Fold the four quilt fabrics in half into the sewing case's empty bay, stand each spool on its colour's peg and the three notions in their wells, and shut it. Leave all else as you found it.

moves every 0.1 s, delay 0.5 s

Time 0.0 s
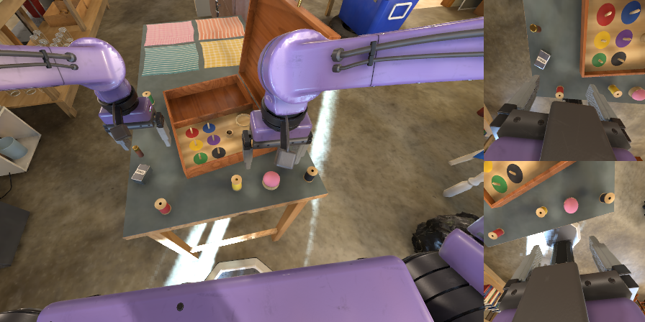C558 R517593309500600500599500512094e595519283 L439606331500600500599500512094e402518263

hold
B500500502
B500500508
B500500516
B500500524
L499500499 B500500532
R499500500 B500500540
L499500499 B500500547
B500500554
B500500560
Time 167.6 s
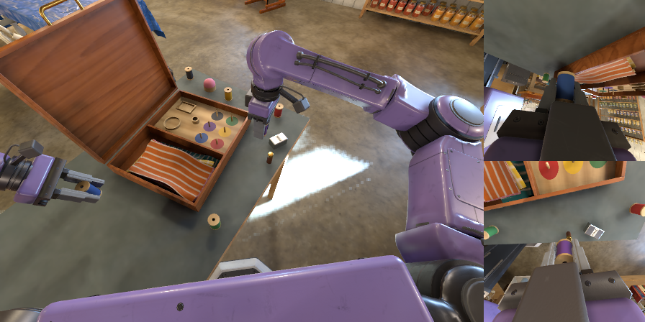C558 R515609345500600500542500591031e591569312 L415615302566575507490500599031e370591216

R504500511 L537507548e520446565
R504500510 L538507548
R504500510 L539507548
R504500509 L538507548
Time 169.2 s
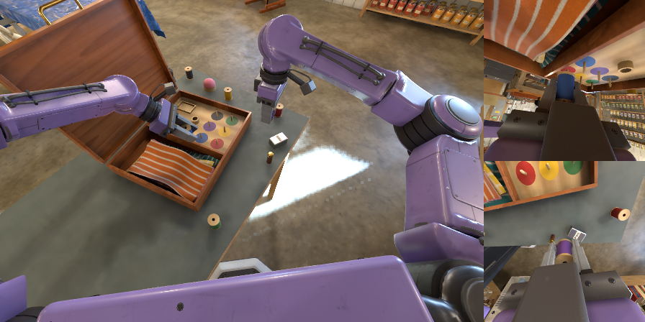C558 R521609359500600500542500591031e589569312 L465624356567574504492501600031e394552284

hold
hold
L500502500501500501500
L500503500501500502500
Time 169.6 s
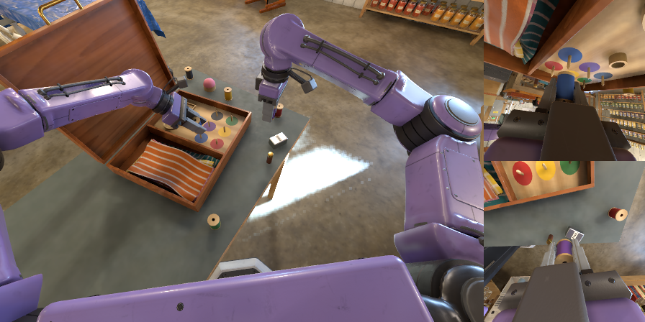C558 R522609360500600500542500591031e589569312 L469626365567574505492501600031e400556290

L501504500501500503500
L501505501501500503500
L501505501501500503500
L501505501501500503500
hold
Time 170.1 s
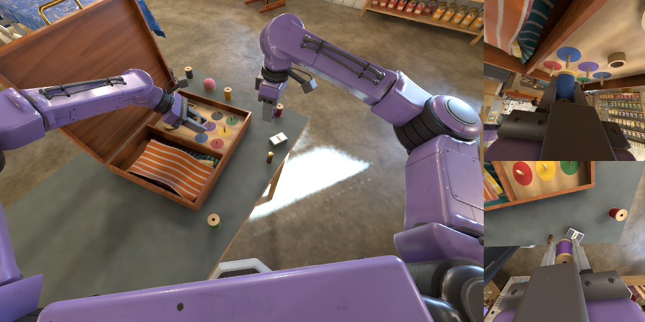C558 R522609360500600500542500591031e589569312 L470627365567574506491500600031e401556291

hold
hold
L500500500
hold
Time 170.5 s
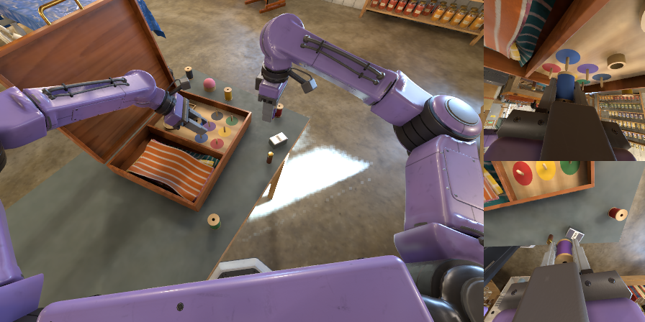C558 R522609360500600500542500591031e589569313 L470628366564576507491499600031e402555291

hold
L500501500
L500502500
L500503500
L500505500
L500506500
L500507500
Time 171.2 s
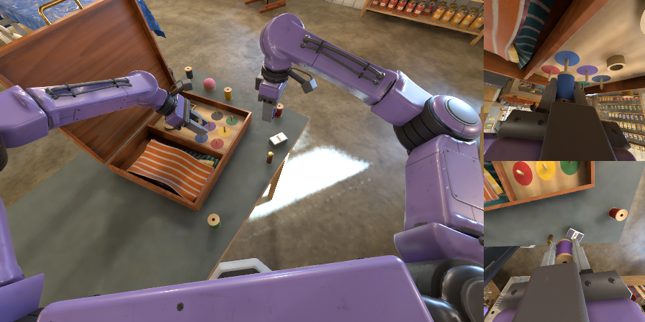C558 R522609360500600500542500591031e589569313 L470629366563577507491498600031e402555291

L500507500
L500508501
L500499501
hold
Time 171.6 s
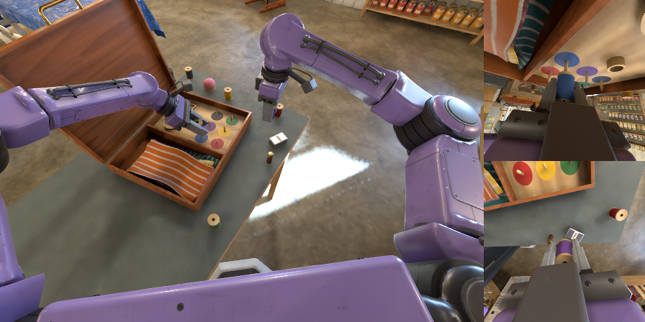C558 R522609360500600500542500591031e589569313 L470630366563577507491498600031e403555292

hold
hold
hold
hold
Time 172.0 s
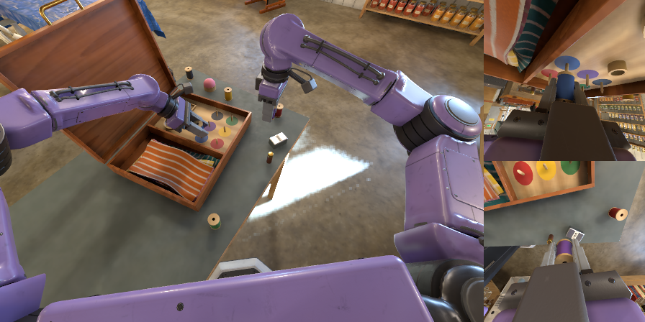C557 R522608360500600500542500591031e589569313 L470632366563578507491498600031e403556292

hold
L500500500
L500501500
L500503500
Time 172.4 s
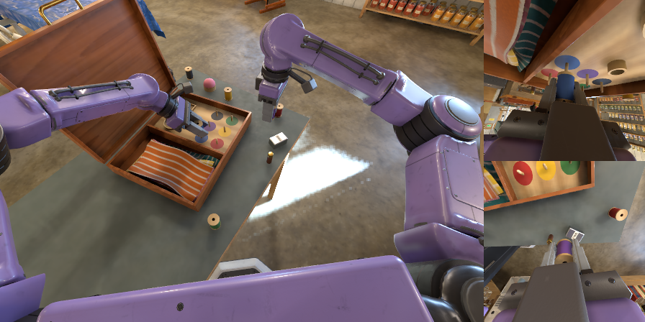C558 R522609360500600500542500591031e589569313 L470631366563578507491498600031e403556292

L500504500
L500506500
L500506501
L500505501
L500505501
L500505500
L500506500
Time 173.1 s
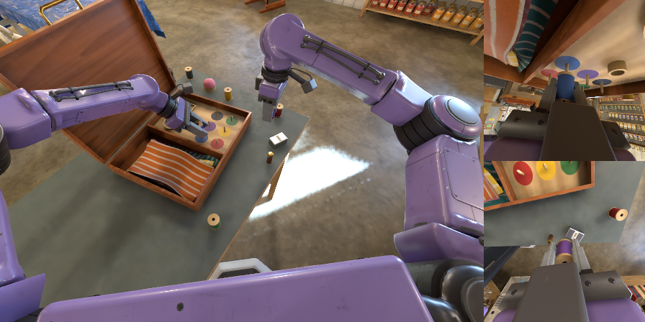C558 R522609360500600500542500591031e589569313 L470632366563577507491498600031e403556292

L500505500
L500505501
L500505501
L500505500
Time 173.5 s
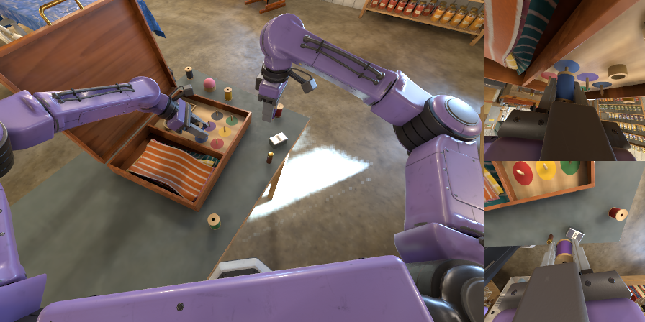C558 R522609360500600500542500591031e589569313 L470633366563577507491498600031e403557292

L500504500
L500503500
hold
hold
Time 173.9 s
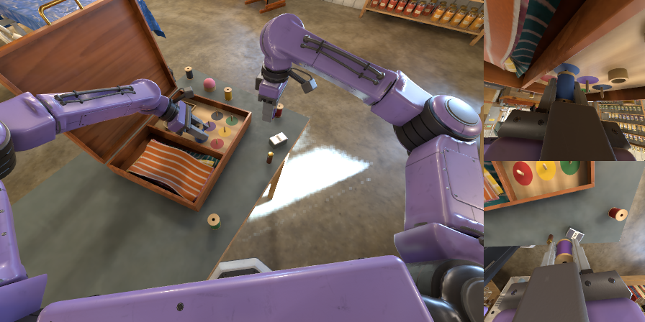C558 R522609360500600500542500591031e589569313 L470635366563578507491498600031e403557292

hold
hold
L500501501
L500502501
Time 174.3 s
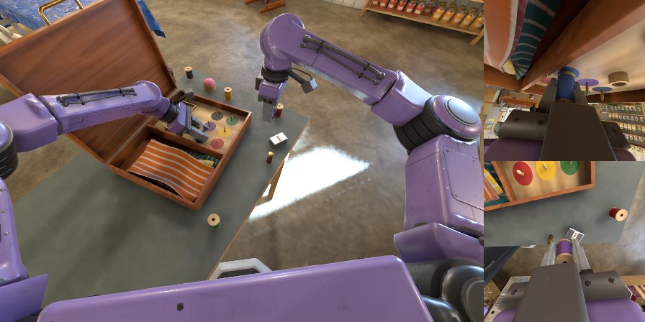C558 R522609360500600500542500591031e589569313 L470637365563577507491498600031e403558293

L500503501
L500503500
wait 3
L500501500500500500515
hold
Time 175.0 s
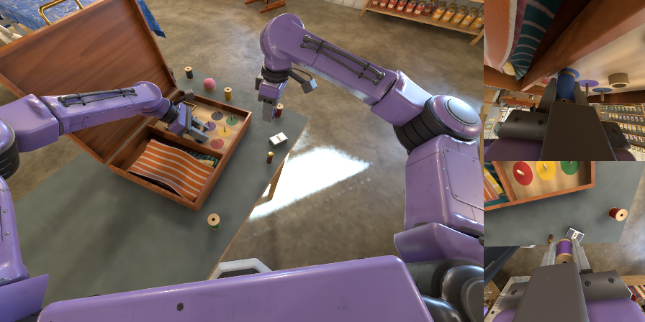C558 R522609360500600500542500591031e589569313 L470637366563577507491498600031e403559293

hold
hold
L501500500
hold
hold
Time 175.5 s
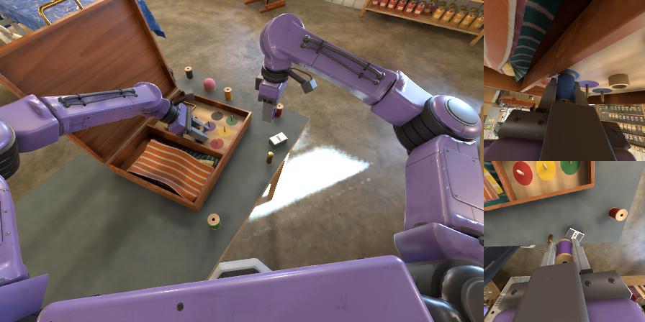C558 R522609360500600500542500591031e589569313 L470637366563578507491498600036e403559293

hold
L498490500500500500504
L497478499
L495462498
L495454494e490476487
L498456483501501501500
L503465472501504502500
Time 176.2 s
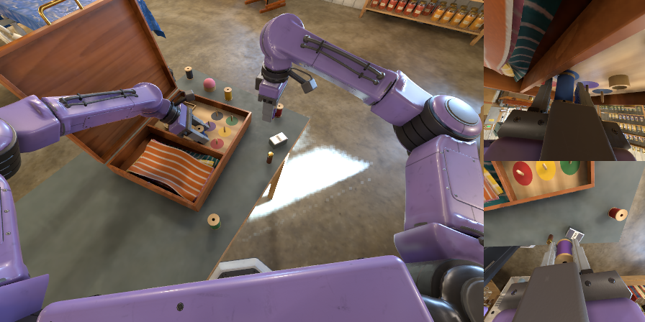C558 R522609360500600500542500591031e589569313 L470638366563577507491498600046e403559293

L505478465502509505500
L506487465504514508500
L506493465505518511500
L506496464505520512500
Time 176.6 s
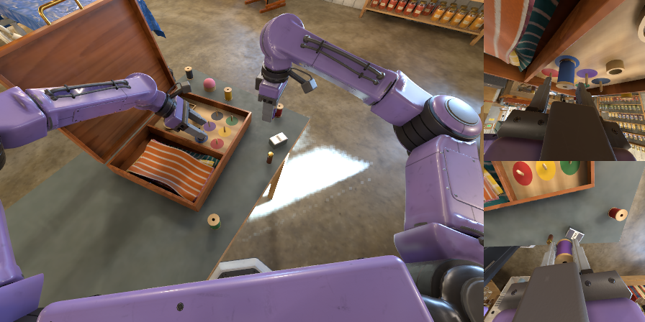C558 R522609360500600500542500591031e589569312 L469629365563578507491498600050e402553290

L507497460505520512500e502482490
L507497457505520512500
L508498455505520512500
L508498453505520512500
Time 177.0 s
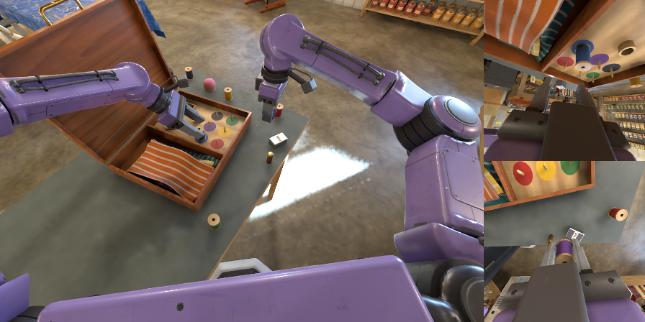C558 R522609360500600500542500591031e589569313 L470619356560580505498495600050e398545285

L509499452505520512500
L509499451505520512500e507478487
L509499451505520512500e509479488
L509499452505520512500e510479488
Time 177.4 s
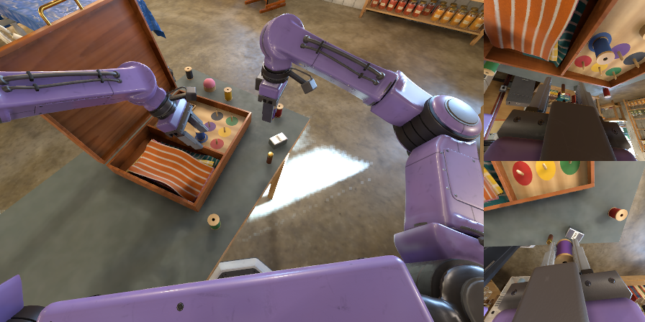C558 R522609360500600500542500591031e589569312 L472618343549587498521490597050e399538281

L509498453505520512500e513478489
L508499454505520512500e516478489
L508500457505520512500e518479490
L507500460506520512500e520481491
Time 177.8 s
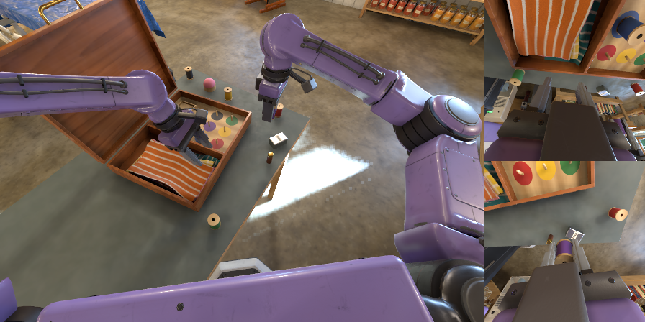C558 R522609360500600500542500591031e589569313 L474617328536593495544488589050e401531277

L506501464506520512500
L505502467505519511500
L506505466504516510500
L507509465503513507500
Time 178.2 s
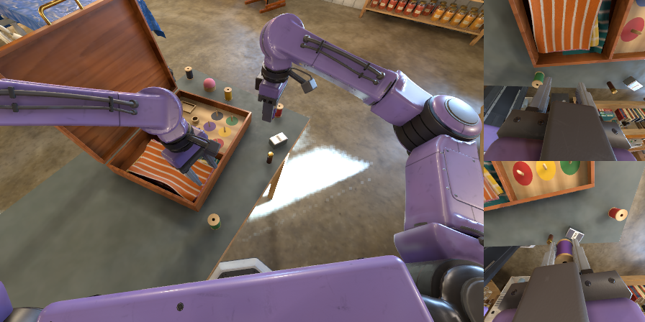C558 R522609360500600500542500591031e589569313 L477617313522597494564490576050e405524273

L506523470502508505500e524493505
L505536478e526501515
L503540488
L501534495
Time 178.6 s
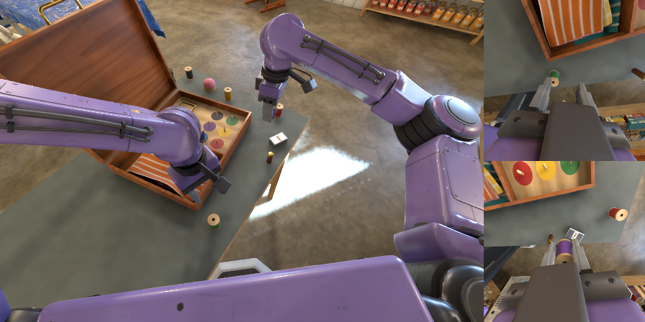C558 R522609360500600500542500591031e589569313 L479617300507600498580496560050e412517270

L500521498
L500510499
hold
hold
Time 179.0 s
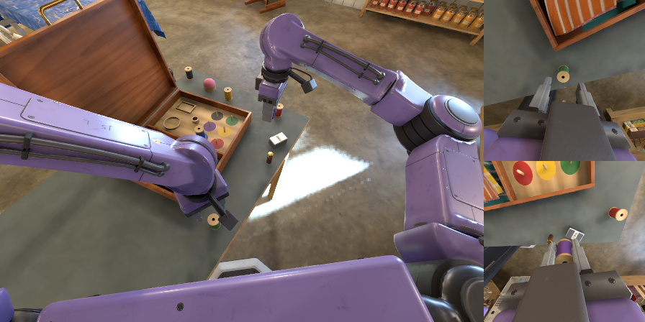C557 R522609360500600500542500591031e589569313 L481623291500600500587500550050e420514271

hold
L500505500
L500510500
L500517500
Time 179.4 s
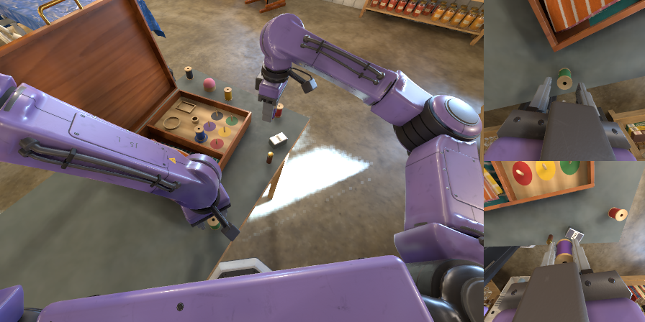C558 R522609360500600500542500591031e589569312 L481632289500600500587500550050e425516275

L500521500e514507512
L501524500e517509514
L501525500
L501522500
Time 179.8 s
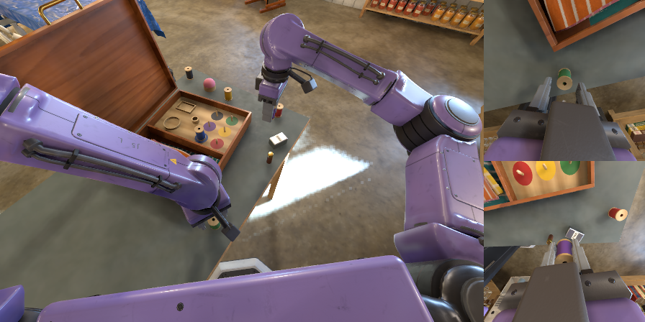C558 R522609360500600500542500591031e589569313 L482633289500600500587500550050e426516275

L500517499
hold
L500504500
hold
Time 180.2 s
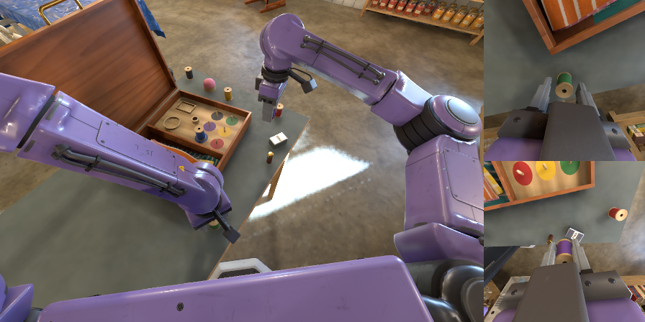C558 R522609360500600500542500591031e589569313 L482640289500600500587500550050e430518279

hold
L500500500
hold
L500500500500500500495
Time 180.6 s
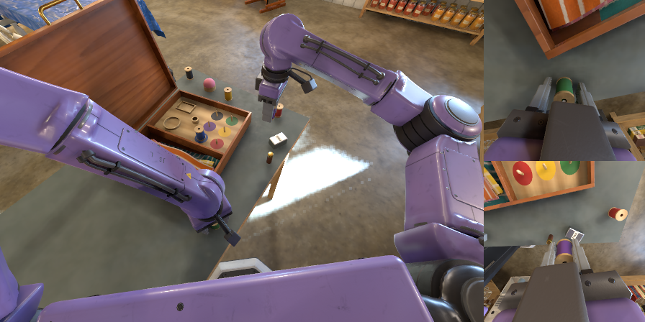C558 R522609360500600500542500591031e589569313 L482645289500600500587500550050e435520282

hold
L500500500500500500495
hold
L500500500500500500495
hold
L500500500500500500495
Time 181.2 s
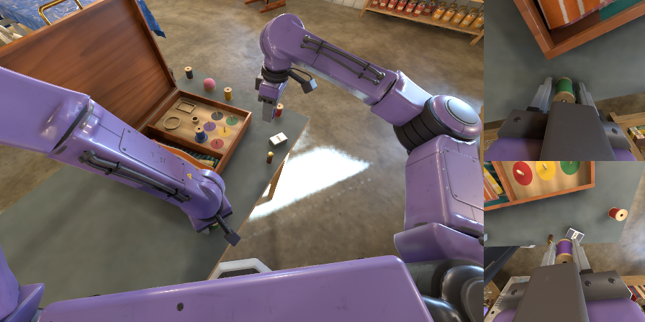C558 R522609360500600500542500591031e589569313 L482645289500600500587500550045e436520282

hold
L500500500500500500495
hold
hold
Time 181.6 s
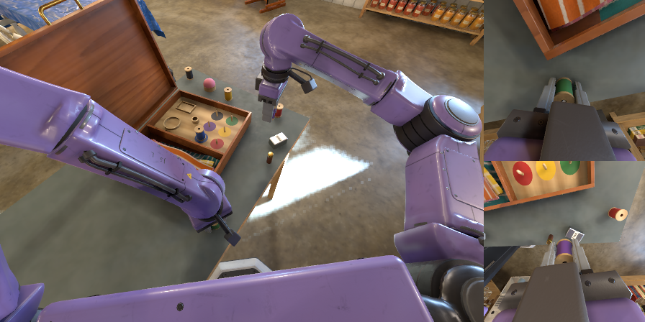C558 R522609360500600500542500591031e589569313 L482645289500600500587500550035e436520282

hold
R501500499500504500500 L500494499
R503500497500508500500 L500487499
R505499495500514500500 L500478499
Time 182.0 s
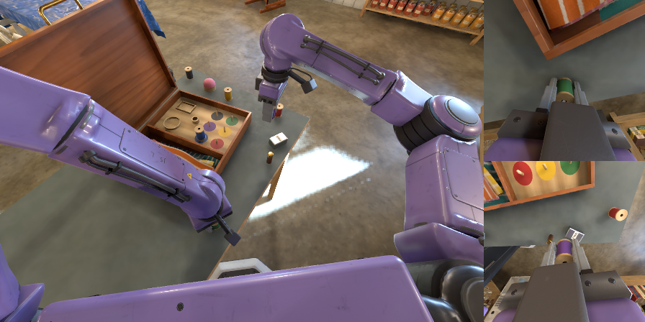C558 R522609360500600500542500591031e589569313 L482645289500600500587500550030e436520282

R506499493500519500500 L500472499e476491486
R507499492500522500500 L500468499e474491485
R507500491500523500500 L499466500e473491483
R507500490500523500500 L497466501e474492483
R506500487499523500500 L495467504e474494483
R505499483499523500500 L490469508500503500500
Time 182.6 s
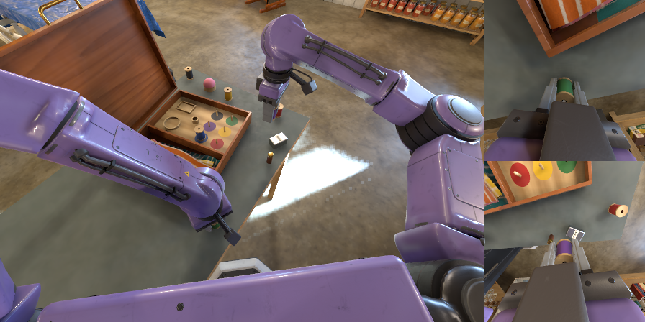C558 R522609359500600500548500588031e590568312 L482642289500600500587500550030e434519280

R502500476499522500500 L483470514500506500500
R500500469500522500500e514493491 L474473521500511500500
R497500462500522500500e513492491 L467474528500514500500
R496500457500523500500e514492490 L461476532500517501500
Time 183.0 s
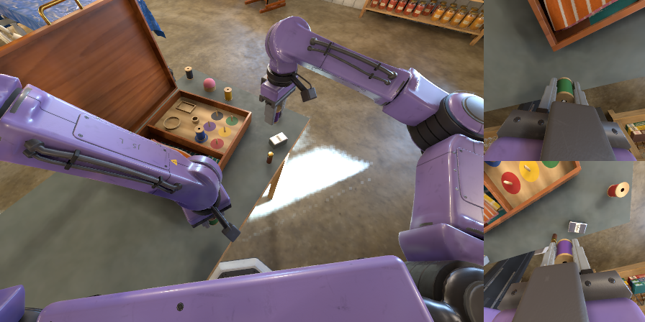C558 R525609356500600500568500573031e594566310 L482631289500600500587500550030e425516275

R495500455499523500500e511489491 L458478535500518501500
R495500453499522500500e510489491 L457479537500518501500
R495500454499521500500e508489492 L457480536500518501500
R495499460499518500500e507490493 L463482531500515501500
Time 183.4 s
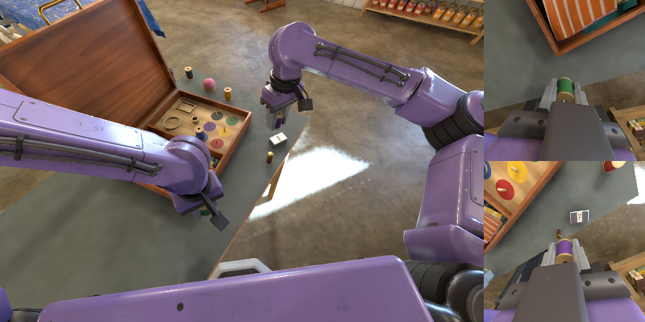C558 R526609350500600500585500553031e598563308 L477621293501600500589499545030e414516269

R496499469499514500500e505492495 L471486523500512501500
R498500482499509500500 L482492514
R499500491
hold
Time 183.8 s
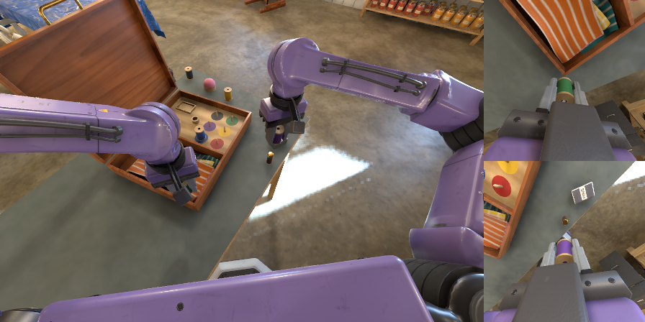C558 R524609336500600500595500530031e602560305 L465614304501600500596499527030e400521265

R500500499500500500500 L500500501
hold
hold
B497500497
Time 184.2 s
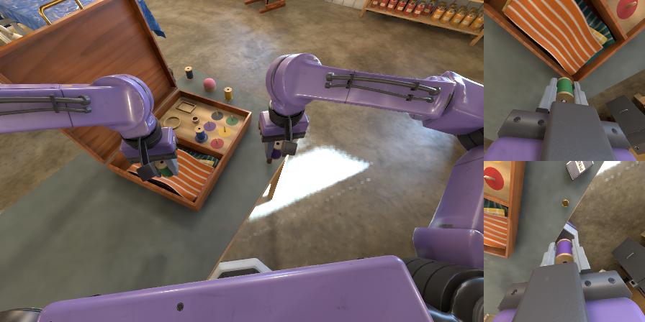C558 R523608325500600500599500514031e604558303 L455609312500600500599500514030e393526263

B488500486
B476501469
R501498497 L501498497 B463502447
B452504430
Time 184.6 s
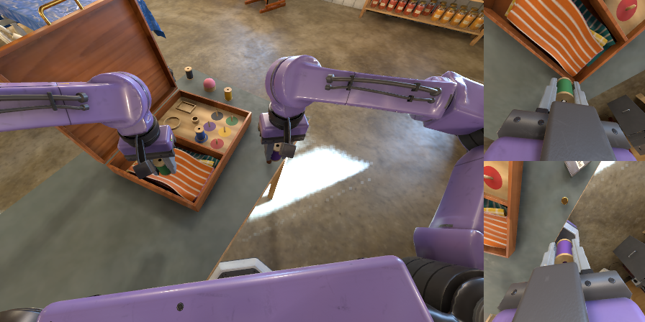C558 R523609324500600500599500512031e604557303 L453609313500600500599500512030e392526263

R504499497 L504498498501501500500 B443505421
B438506416
B435507416
B436507418
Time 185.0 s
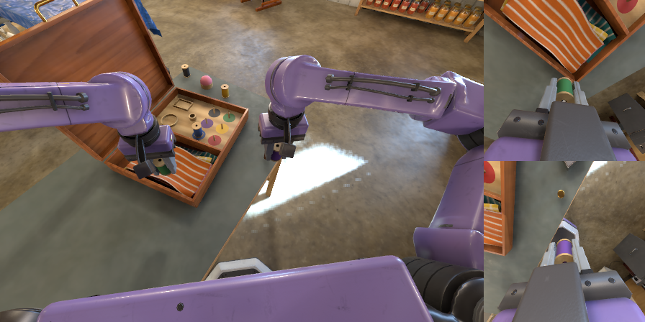C558 R523609324501600499599500512031e603557305 L454609313500600499599500512030e392526261

R499499499 B440507425
B447506435
B456505448
B467504464
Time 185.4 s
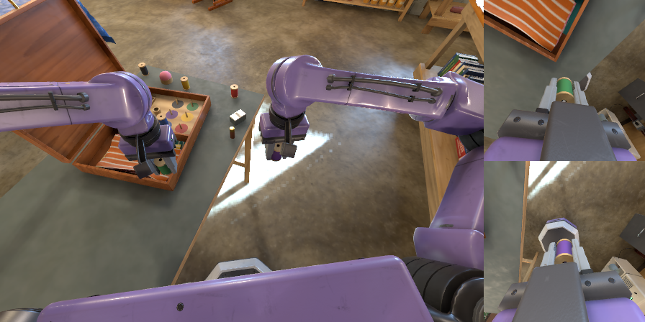C558 R523609324500600499599500512031e601557308 L454609313500600500599500511030e390526263

R497501502 L497501502 B480503481
L497501502 B494503495
R497501503 L497501502 B508503495
L498502502499499500500 B522502483
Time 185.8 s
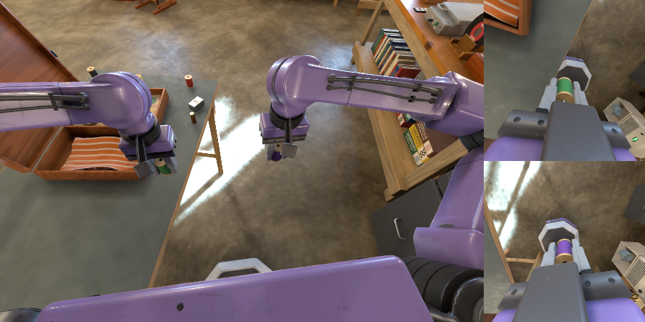C557 R523608324500600500599500512031e602558307 L454608314500600500599500511030e391526264

L500501503 B534501466
R502501503 B544500452
B553499445
R502501501 B561498439
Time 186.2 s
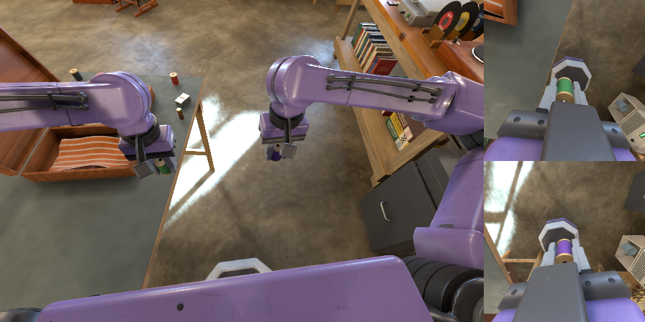C557 R523608324500600500599500512031e604558303 L453608314500600501599500511030e392526264

B566497434
B569496432
B569496433
R502500500 L502500500 B566496436
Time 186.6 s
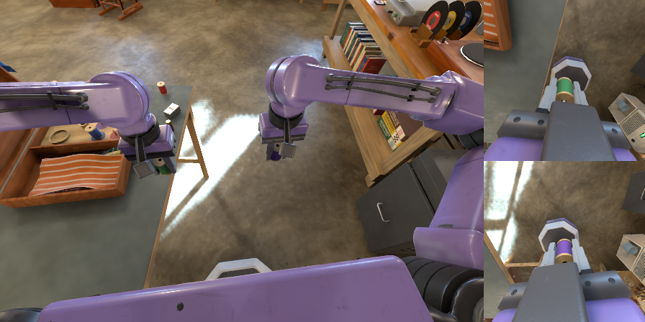C557 R523608324500600500599500512031e603557302 L454608313500600500599500512030e392526259

B561496440
B555496446
B546496456
B535497467
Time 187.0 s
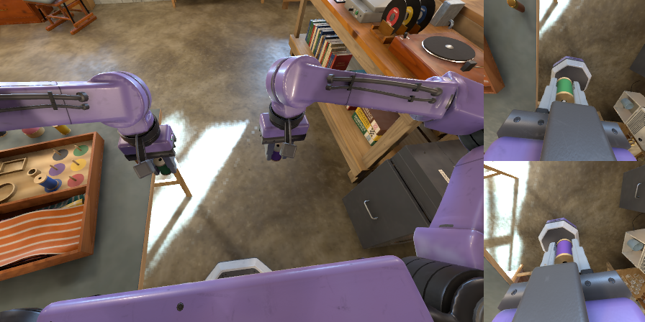C558 R523609324500600500599500512031e603557301 L454609313500600500599500512030e393526257

B523498480
R499498497 B512498492
R498498497 L498498496 B507498499
B510498502
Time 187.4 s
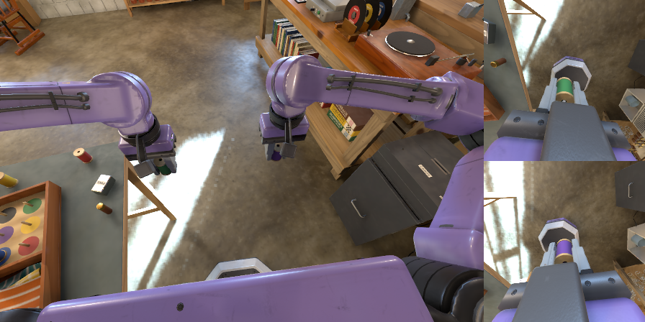C558 R523609324500600499599500512031e603557301 L454609313500600499599500512030e392526258

B519498502
L500501503500500500500 B529498502
B537498503
B545499504
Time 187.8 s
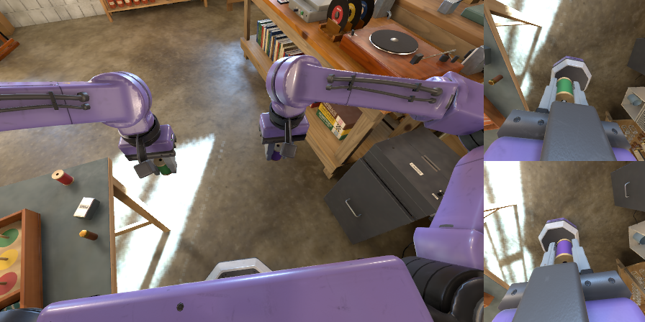C558 R523609324500600499599500512031e604557302 L454609313500600499599500512030e393526262

B552499505
B558499504
B563499503
B567499504
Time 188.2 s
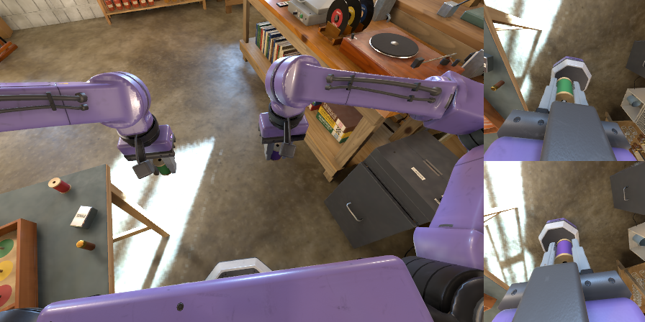C557 R523608324500600500599500512031e604557301 L453608313500600500599500512030e392526261

B571500504
B573500505
B574500504
B574500503
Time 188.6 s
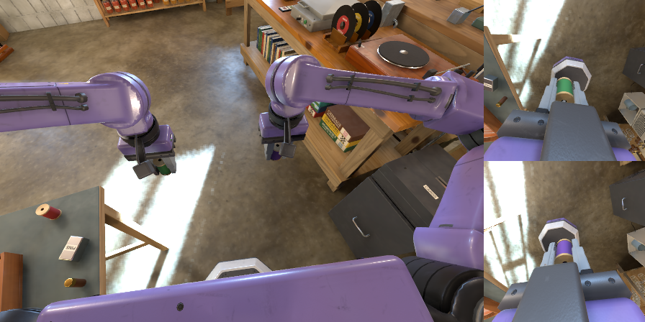C557 R523608324500600500599500512031e604557300 L454608313500600500599500512030e393526260

B573501504
B571501504
B567501502
B563501500
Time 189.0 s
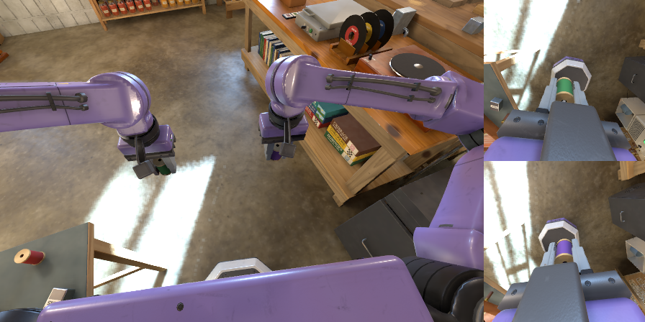C558 R523609324500600500599500512031e604557299 L453608313500600500599500512030e393526259

B558501501
B552501500
B544501499
B537501499
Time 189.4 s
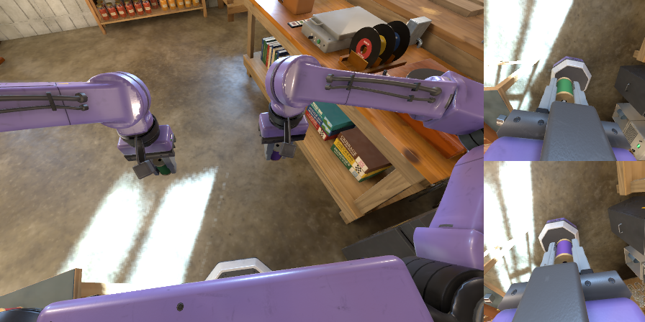C558 R523609324500600499599500512031e604557299 L453609313500600500599500512030e393526259

B529501498
B520501498
B511501498
hold
